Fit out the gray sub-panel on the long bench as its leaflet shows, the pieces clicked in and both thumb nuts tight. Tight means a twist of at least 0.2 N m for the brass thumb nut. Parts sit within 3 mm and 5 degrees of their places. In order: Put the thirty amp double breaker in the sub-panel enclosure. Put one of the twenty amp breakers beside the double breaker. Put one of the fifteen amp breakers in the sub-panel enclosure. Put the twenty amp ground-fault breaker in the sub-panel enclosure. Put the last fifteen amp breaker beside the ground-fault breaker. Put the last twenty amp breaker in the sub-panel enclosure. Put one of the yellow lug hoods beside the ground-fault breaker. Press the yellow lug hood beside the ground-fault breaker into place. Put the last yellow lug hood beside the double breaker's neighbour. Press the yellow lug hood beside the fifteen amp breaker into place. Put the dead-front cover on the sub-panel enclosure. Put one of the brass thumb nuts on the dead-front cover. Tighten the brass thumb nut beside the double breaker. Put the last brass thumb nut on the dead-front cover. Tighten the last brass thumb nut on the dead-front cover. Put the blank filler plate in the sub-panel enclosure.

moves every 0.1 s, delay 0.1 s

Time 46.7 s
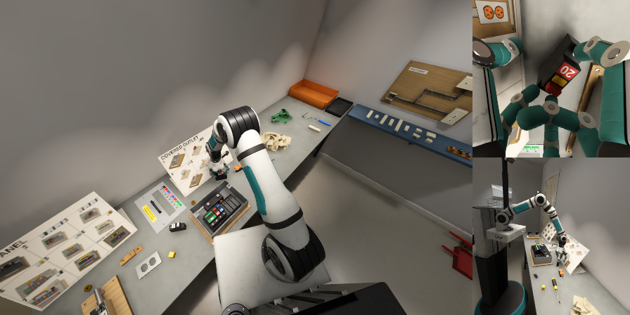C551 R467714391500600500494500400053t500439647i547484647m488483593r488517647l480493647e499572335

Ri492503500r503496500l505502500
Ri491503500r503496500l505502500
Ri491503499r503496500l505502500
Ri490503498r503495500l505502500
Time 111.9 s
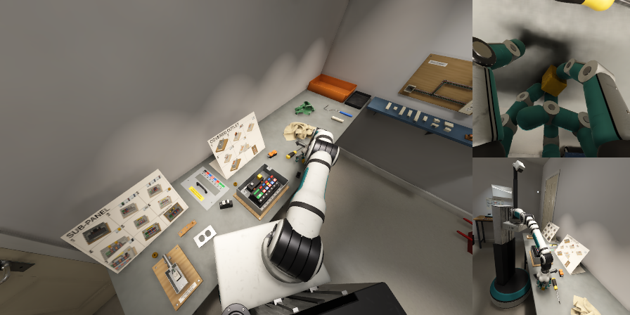C551 R621724428500600500600500500047t500441647i523493648m488483593r491512648l484495648e578614348

Ri493503497l503501500
Rr503498500l504500500
R500497499i493503497
R500486499i493502497l504499500
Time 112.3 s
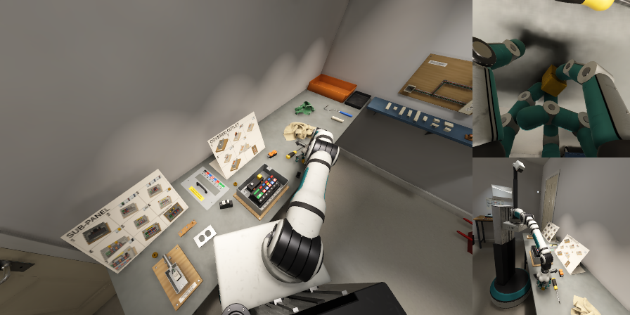C551 R621724428500600500600500500047t500441647i522493648m488483593r491512649l485496649e578614348

R499473499r504498499
R499460499501502500500
R498454498500505500500
R494447496500508500500
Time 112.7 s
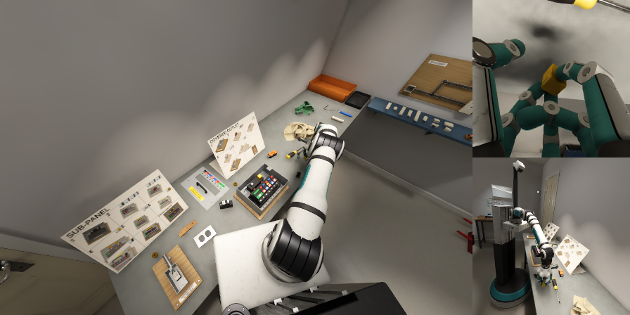C551 R620709428500600500600500497047t500441647i522493648m488483593r491512650l485495650e577602347

R487446492500511500500
R474455485500512501500
R461469478499512501500
R451480473499513500500
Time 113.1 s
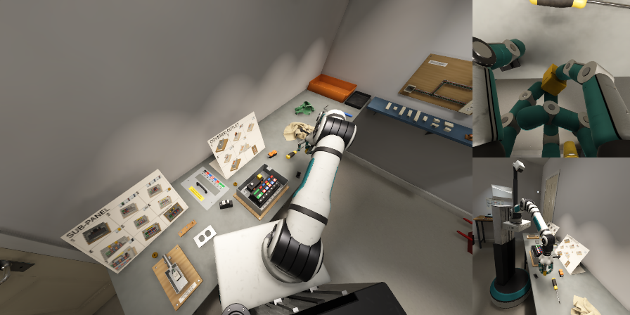C551 R610691423500600500598500480047t500441647i522493648m488483593r491512650l485495650e571580341

R447487470500515500500
R444493468500516500500
R443496467499517500500
R443498467499517501500
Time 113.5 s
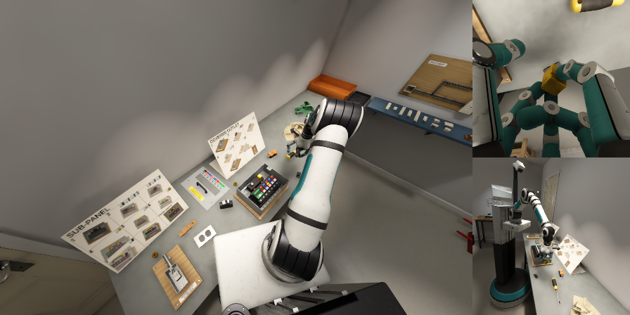C551 R587687410501600500591499458047t500441647i522493648m488483593r491512650l485495650e559562334

R443499467500517501500
R444499467500517501500
R444499468499517500500
R444500468499516500500
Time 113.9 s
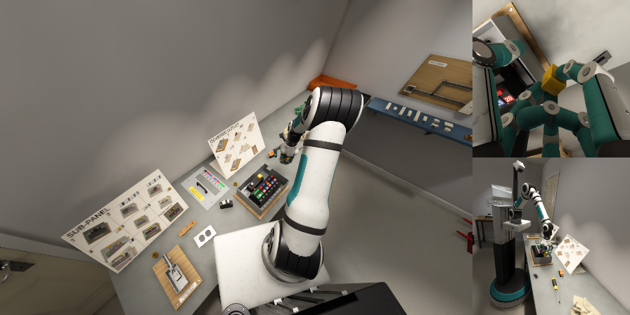C551 R563687396501600500577500436047t500441647i522493648m488483593r491512650l485495650e548551326

R444500468500516501500
R445499468500515501500
R446499469500514501500
R449501471500513501500
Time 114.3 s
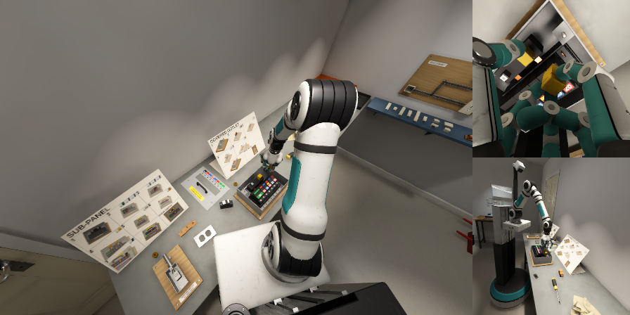C551 R540687382501600500561500421047t500441647i522493648m488483593r491512650l485495650e538545318

R454502474499511501500
R460505477499509501500
R466508480500507500500
R479515486500505500500
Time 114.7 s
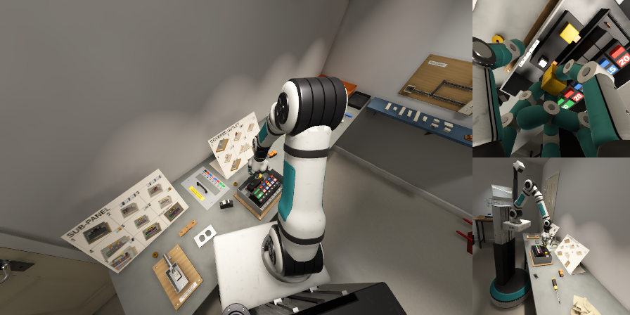C551 R522690372501600500549500413047t500441647i522493648m488483593r491512650l485495650e530543315

R492522494
R500518499500501501500
hold
R502500499
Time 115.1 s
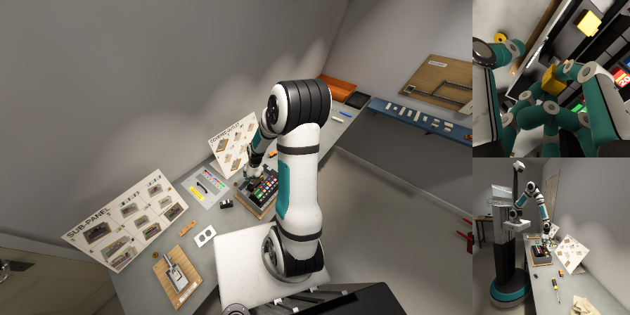C551 R520696370500600500547500412047t500441647i522493648m488483593r491512650l485495650e528546319

hold
hold
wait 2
R502500500
hold
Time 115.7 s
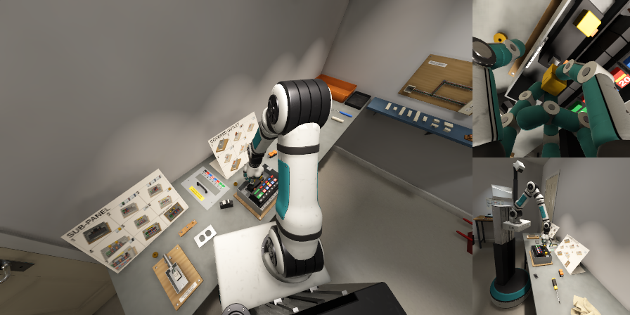C551 R520696371500600500547500412047t500441647i522493648m488483593r491512650l485495650e528546320

hold
hold
R502505500498501503500
R503511500497501505500
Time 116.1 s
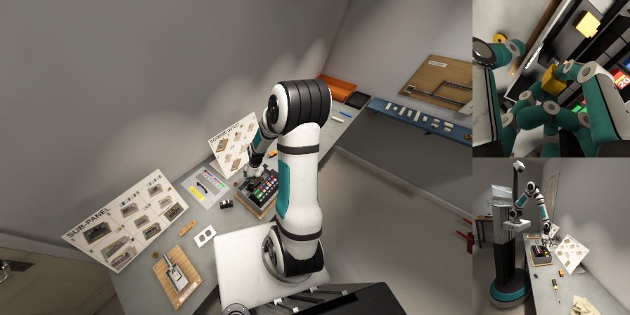C551 R520697371500600500547500412047t500441647i522493648m488483593r491512650l485495650e529547321

R503513501496501506500
R502512501497501505500
R501510500499501503500
R501509498
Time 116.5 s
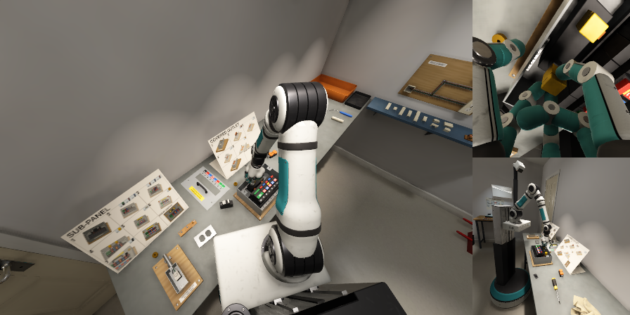C551 R520703371492600494546499411047t500441647i522493648m488483593r491512650l485495650e531551326

R501509499
R501510499
R501510499
R501510499
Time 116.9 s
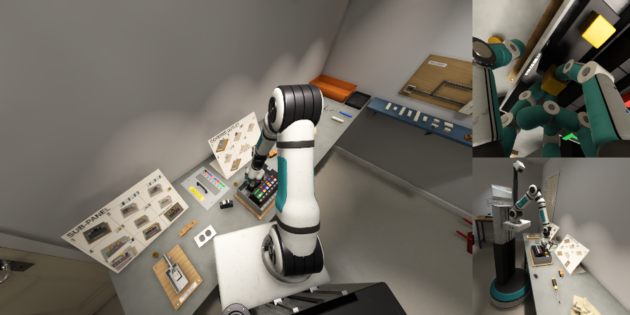C551 R520707371492600495545499411047t500441647i522493648m488483593r491512650l485495650e530553330

hold
R501501499
hold
hold
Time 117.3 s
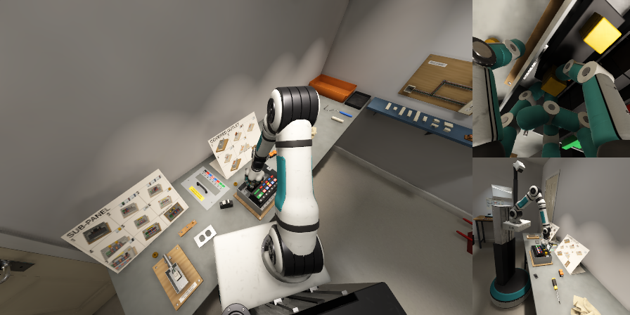C551 R521709371492600495545499411047t500441647i522493648m488483593r491512650l485495650e530554331

Ri503499500r498503500l497499500
hold
Ri503499500l497499500
R501500499499500500500i503499499r498503500l496499500
Ri503499500r498503500l497499500
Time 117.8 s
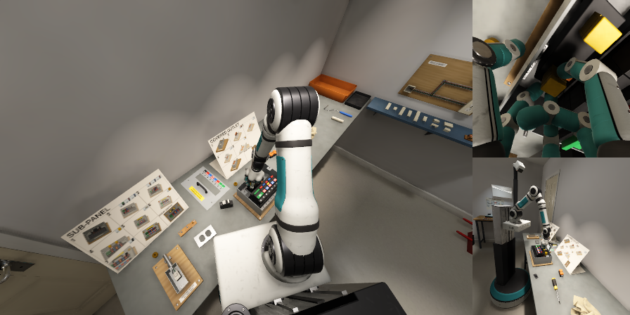C551 R521709371492600494545498411049t500441647i525492647m488483593r489514649l482494650e530555331

Ri503499500r498503500l497499500
Ri503499500r498503500l497499500
Ri503499500r498503500l497499500
Ri503499500r498503500l497499500
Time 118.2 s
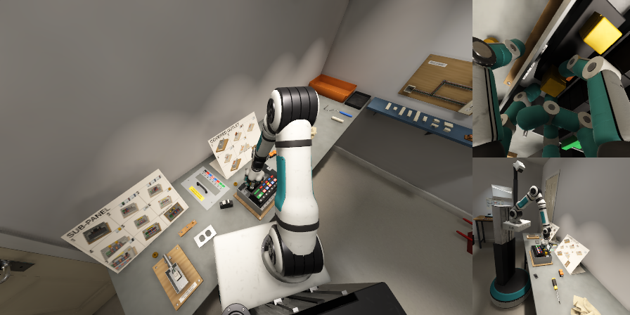C551 R521709371492600494545498411052t500441647i528491647m488483593r487518649l479493650e530555331

Ri503499499r498503500l497499500
Ri503499500r498503500l497499500
Ri503499500r498503500l497499500
R500498500l497499500
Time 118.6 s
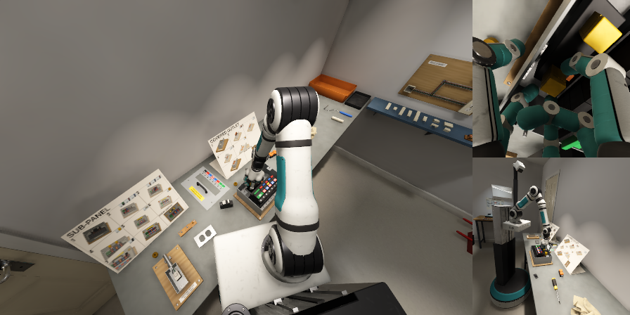C551 R521709371492600494545498411055t500441647i531490647m488483593r484521649l475492650e530555331

R500493500r500501499l498499499
R500487499l500500499
R500485497501500500500r501499499l501500499
R498486496501500499500r501498499l502501499
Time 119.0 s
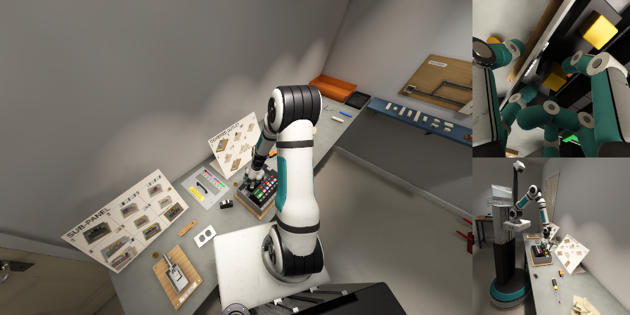C551 R520705371492600494545499411055t500441647i533489647m488483593r484522648l474492649e530552328

R493491492502499497500r501498499l502501499
R489497488504498495500r501499499l502501499
R489502488504499495500l501500499
R492505490503499496500l501500499
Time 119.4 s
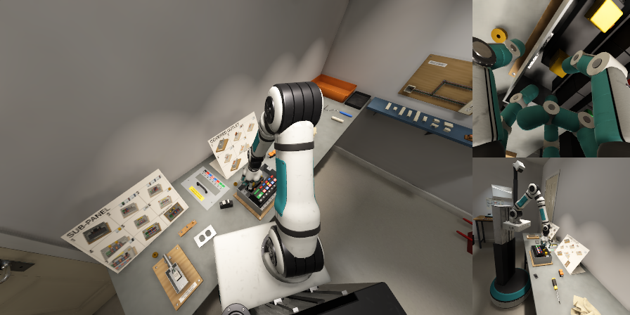C551 R517703367498600499547500412054t500441647i533489647m488483593r486520647l476493647e526549324

R496509494
R500513498
R501517499
R501522497i502499502
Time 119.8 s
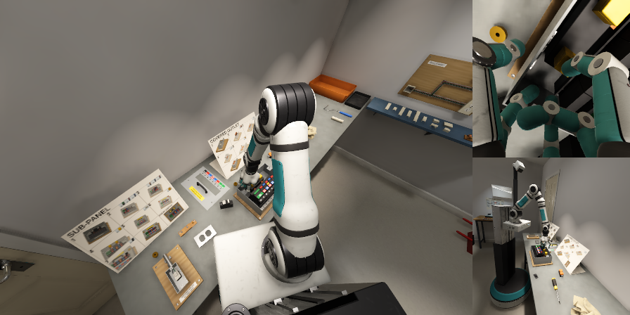C551 R515707367501600502547502412054t500441647i530492643m488483593r486520647l477493647e524551326

R500520495
R499518494
R498516493
hold
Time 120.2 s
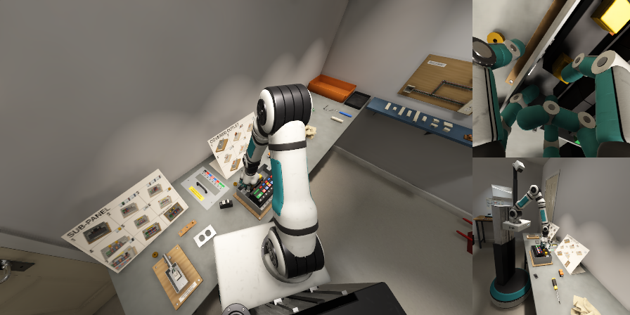C551 R515708368502600504547503412053t500441647i529493638m488483593r486520647l477493647e523552327

Ri502498506
hold
R499513493
R499502493i501498506r499500499
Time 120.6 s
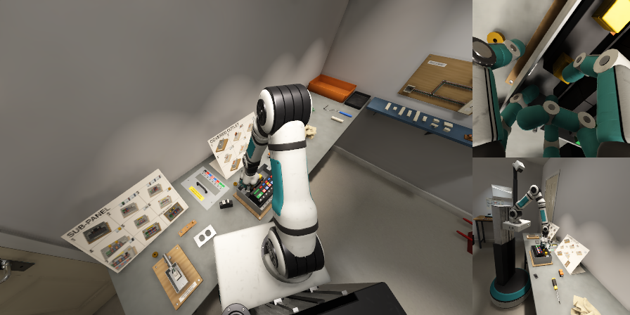C551 R515708368502600504547503412053t500441647i530493637m488483593r486520647l477493647e523552327

R499490493r499499499
R499478495i500500502r498500499
R500469499r499500500
R501476499i499501499r500501501
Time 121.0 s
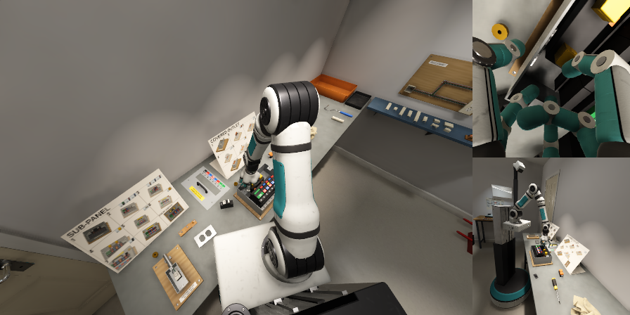C551 R516700366500600501547501412053t500441647i530491642m488483593r485519646l477493647e526546320

hold
hold
R501500500
R500498499500499500500t500501500i510495505m506508520r491512500l485495500
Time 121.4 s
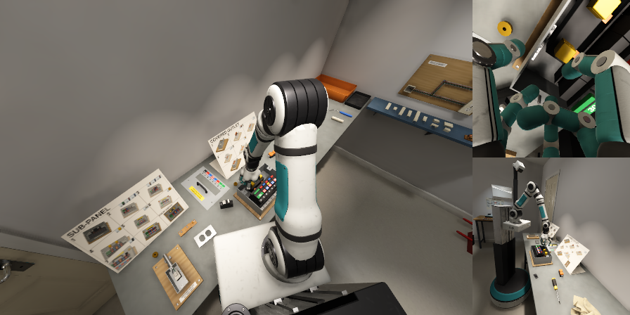C551 R515698366500600500547500412054t500441647i530492641m488483593r485520647l477493647e526545318

R494492500500490500500t500505500m530541550r490514500l483494500
R486487500500479500500t500508500m536550549
R479490501501467499500t500510500
R474495502501459498500t500511500
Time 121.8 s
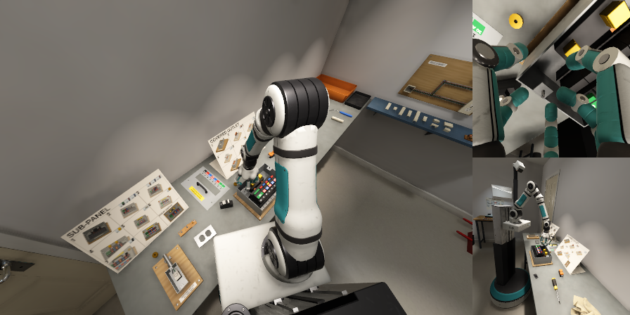C551 R510694366501600501570500429067t500449647i540487646m519526645r476533647l461487647e524544316

R473498503501455498500t500502500i496501500m503504501r503497499l504501499
R475499502501455499500t500511497i482506494m490487494r512484493l518506493
R477499501500455499500t500503500i501500500m501502500r500501500l499500500
R478499502500455498500t500503499i501500500m501501500r499501500l499500500
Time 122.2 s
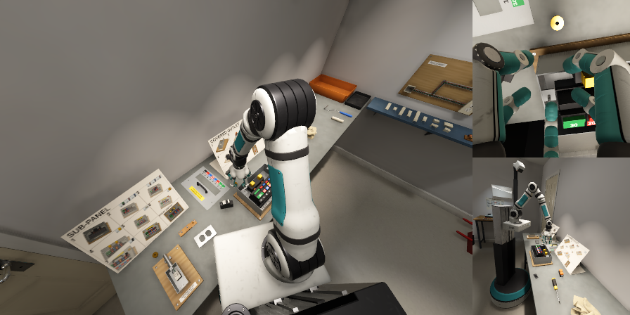C551 R499694367503600503599498488053t500459645i530490644m518526644r482525644l470490644e518545315

R479499502500455497500t500499501i510497503m507508503r493509503l490497503
R480499501500455497500
R481499501499455498500
R481500501499455498500
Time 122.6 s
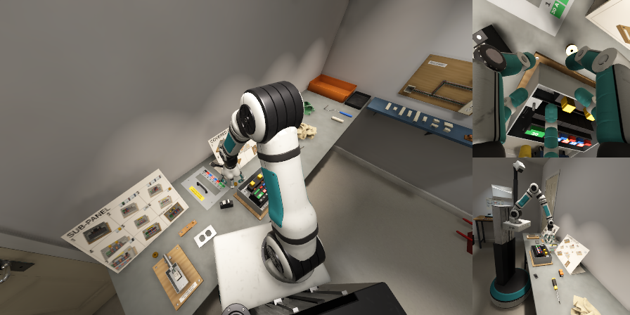C551 R488693368505600505580494560068t500458646i539487647m525533646r475534647l461487646e513546315

R481499502499455497500m500501500
R481499501499455496500
R482499501499455496500
R482500501499455496500
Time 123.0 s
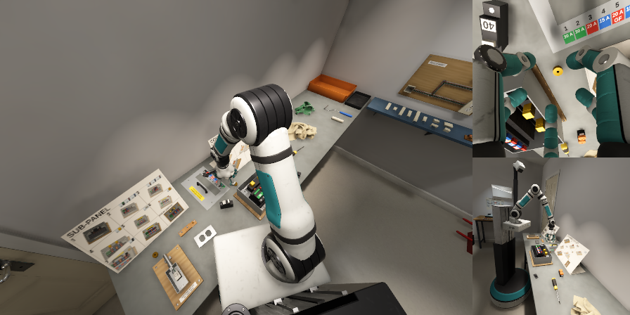C551 R480693369507600507525491596068t500458646i540487647m525534646r475534647l461487646e509548315

R482499502498455496500
R482499502498455496500
R482499501498455496500
R482500500498455495500
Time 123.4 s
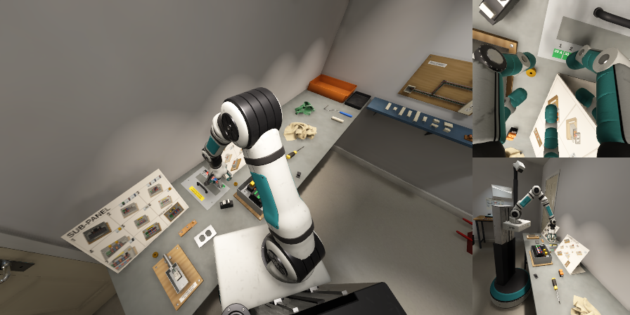C551 R473693370508599509467494594068t500458646i540487647m525534646r475534647l461487646e504550315

R482500501497455495500
R482500501497455494500
R482500501497455494500
R482500501497455494500
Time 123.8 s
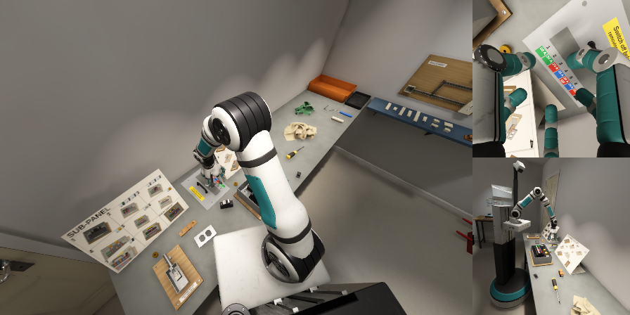C551 R464694370510599511415503553068t500458646i540487647m525534646r475534647l461487646e499552315

R481500502497455495500
R481501501496456494500
R480501501496456493500
R479502502496455493500
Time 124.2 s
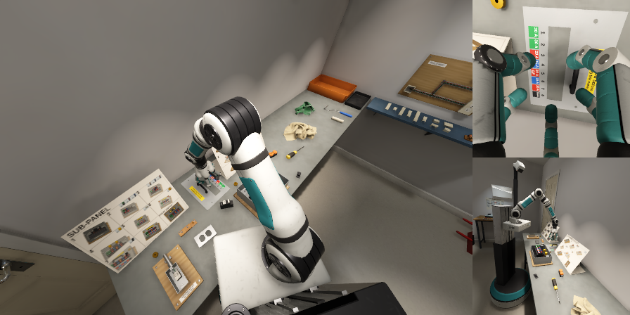C551 R456695371512599512401513490068t500458646i540487647m525534646r475534647l461487646e494555315

R479503502496455494500
R479505501496455494500
R479507501496456493500
R481511501495456492500
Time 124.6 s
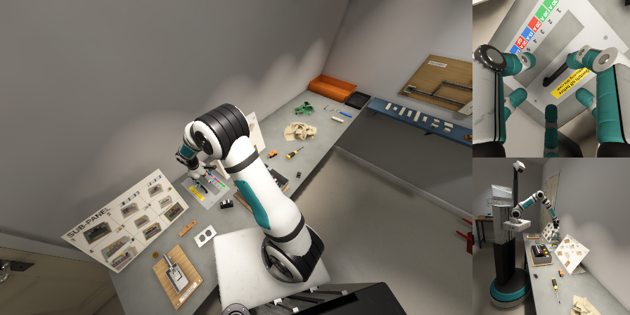C551 R446697372513598515431520430068t500458646i540487647m525534646r475534647l460487646e488560316

R486518501495456492500
R493525500495457493500
R498528499497468495500
R501526499498480497500
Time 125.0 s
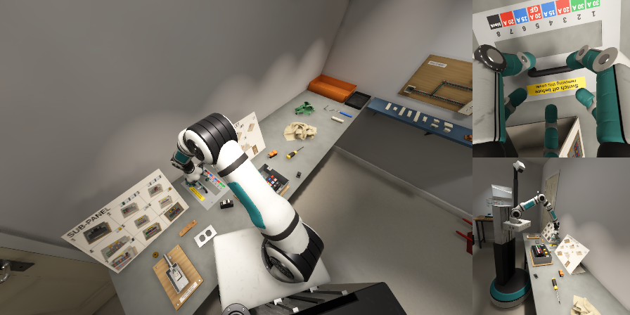C551 R442707373515598516484519403068t500458646i540487647m525534646r475534647l460487646e483568319

R502515499499491499500
R501505499500497500500
R501499499
hold
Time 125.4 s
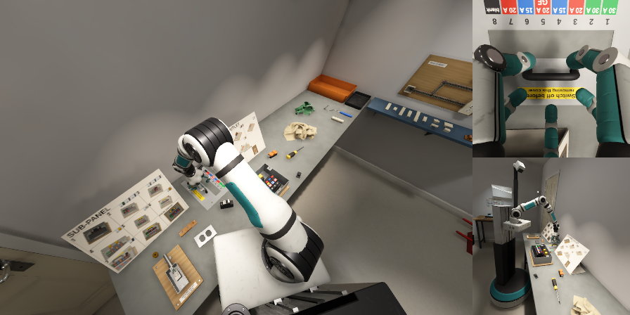C551 R442711373515597517492518402068t500458646i540487647m525534646r475534647l460487646e481571320

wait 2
Rt500512500i489503500r488516500
hold
Rt500509500i491503500r490514500
hold
